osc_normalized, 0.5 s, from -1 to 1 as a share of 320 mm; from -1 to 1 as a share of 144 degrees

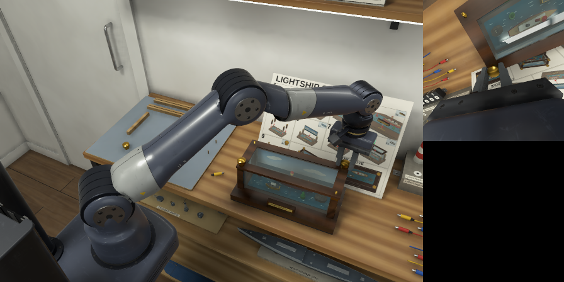R 533 -437 141, -1 0 -100, 13 99 0, 25. Base. Camera -259 -485 877, 64 40 -66, 48 -88 -6

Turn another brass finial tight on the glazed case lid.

[0.000, 0.001, 0.000, 0.000, 0.001, -0.131, 1.00, 0.000, 0.000, 0.000]
